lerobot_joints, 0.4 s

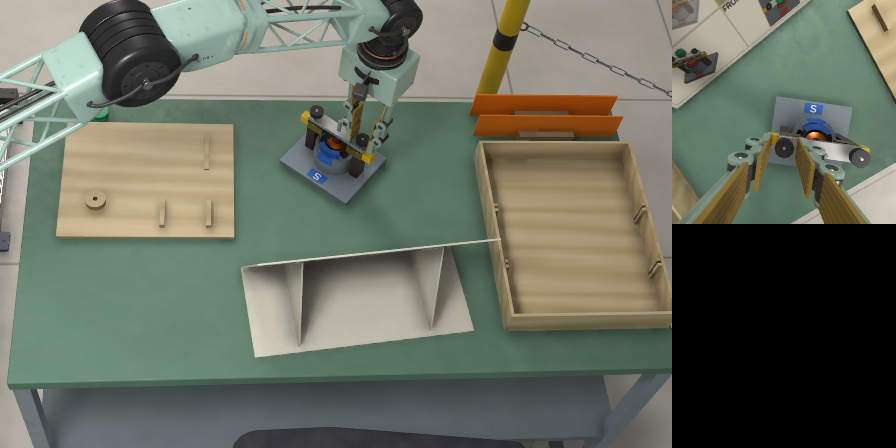R joints 3 68 39 0 73 -25, 1109 -57 142, -1 0 -100, -38 92 0, 37. Torso joints 155. Base. Camera 249 -1007 1740, 37 42 -83, 84 -53 10
{"j1.pos": 3.0, "j2.pos": 68.4, "j3.pos": 39.4, "j4.pos": 0.0, "j5.pos": 72.6, "j6.pos": -25.4, "grip.pos": 21, "t1.pos": 155.0, "forward.pos": 0.0, "left.pos": 0.0, "turn_left.pos": 0.0}

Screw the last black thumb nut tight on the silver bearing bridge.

{"j1.pos": 3.0, "j2.pos": 68.3, "j3.pos": 39.5, "j4.pos": -0.2, "j5.pos": 72.5, "j6.pos": -64.1, "grip.pos": 21, "t1.pos": 155.0, "forward.pos": 0.0, "left.pos": 0.0, "turn_left.pos": 0.0}
